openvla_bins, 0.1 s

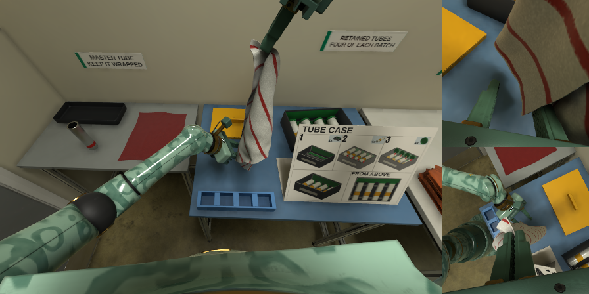R 88 -194 337, -36 46 81, 28 -78 56, 2. L 71 14 661, 73 17 66, 33 76 -56, 40. Base. Camera 679, 0 -58 -81

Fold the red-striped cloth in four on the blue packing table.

128 128 128 128 128 128 0 130 126 129 128 127 127 94 128 128 128
